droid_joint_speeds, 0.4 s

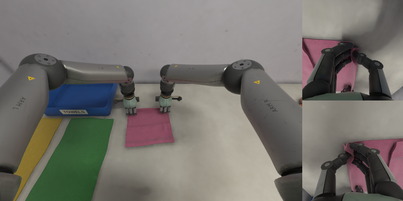R joints 91 9 -118 65 -62 10 -35, 629 -82 20, 5 1 -100, -100 -7 -5, 4, tips 0 -12 144, 23 2 145, 0 9 146, -23 -1 145. L joints 94 14 -124 72 -58 11 -25, 618 122 20, 4 0 -100, 100 6 4, 3, tips 0 8 143, 23 -7 144, 0 -12 146, -23 -8 145. Torso joints 739. Base. Head 0 48. Camera 134 0 664, 67 0 -75, 0 -100 0

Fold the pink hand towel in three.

[0.09, 0.18, 0.07, 0.41, 0.03, -0.27, 0.19, 1.00, 0.000, 0.000, 0.000, 0.000, 0.000, 0.000, 0.000, 0.000, 0.000, 0.000, 0.000, 0.000, 0.10, 0.15, 0.05, 0.37, 0.02, -0.28, 0.17, 1.00, 0.000, 0.000, 0.000, 0.000, 0.000, 0.000, 0.000, 0.003, -0.001, 0.000, 0.002, -0.003, 0.001, 0.000, 0.000, 0.000, 0.00, 0.00]
